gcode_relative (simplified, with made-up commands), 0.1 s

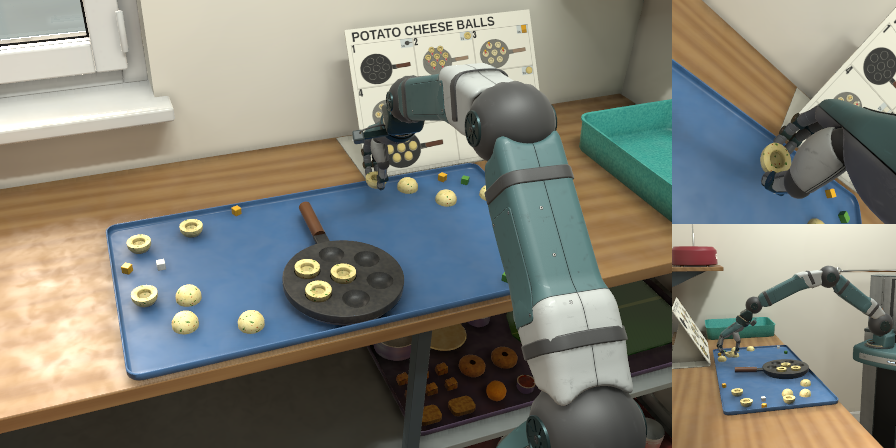R 593 -467 65, 0 0 -100, 74 -68 0, 34, tips 15 22 124, 24 72 125, 6 72 125. Base. Camera -2 562 775, 46 -68 -57, -83 -56 1

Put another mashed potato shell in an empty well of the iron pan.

G91 G1 X-8.1 Y14.3 Z2.4 A0.1 B0.0 C0.5 S19.9
